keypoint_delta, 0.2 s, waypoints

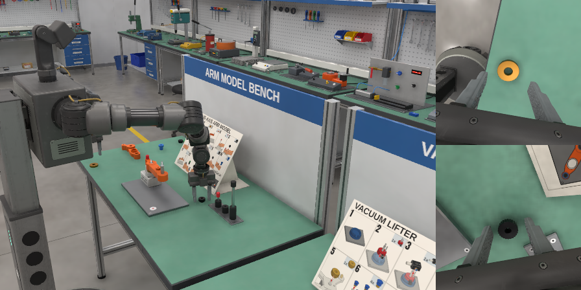R -74 891 1672, 0 100 0, 97 0 24, 52. L -648 842 2060, 0 100 0, 83 0 56, 66. Base. Camera 907, 0 36 93, 100 0 0

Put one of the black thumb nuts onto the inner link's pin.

R500500500539500509461500490 L500500500500500500500500500
